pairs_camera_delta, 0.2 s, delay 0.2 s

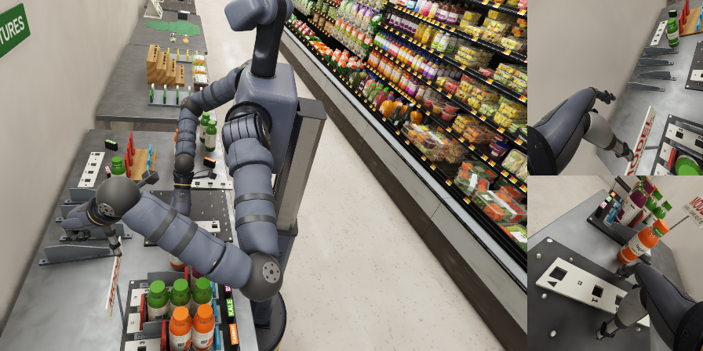R -289 178 1191, -16 79 59, 7 61 -79, 96, tips 15 -16 121, 24 101 124, 6 100 125, -10 40 66, -21 39 60. L -373 146 732, -16 80 58, 88 37 -28, 96, tips 15 12 123, 23 -106 124, 6 -106 125, -10 -40 66, -21 -39 59. Base. Camera 921, 16 -79 -59

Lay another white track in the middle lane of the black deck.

R: position x=-11 y=-24 z=-10 rotation rx=-3.1 ry=+14.3 rz=+10.3 grip=-12 thumb thumb_x=+0 thumb_y=+12 thumb_z=+3 index index_x=+0 index_y=-5 index_z=+1 middle middle_x=+0 middle_y=-4 middle_z=+1 ring ring_x=+0 ring_y=+0 ring_z=+0 little little_x=+1 little_y=+0 little_z=+0 | L: position x=+1 y=+0 z=+0 rotation rx=+0.0 ry=+0.0 rz=+0.0 thumb thumb_x=+0 thumb_y=+0 thumb_z=+0 index index_x=+0 index_y=+0 index_z=+0 ring ring_x=+0 ring_y=+0 ring_z=+0 little little_x=+0 little_y=+0 little_z=+0
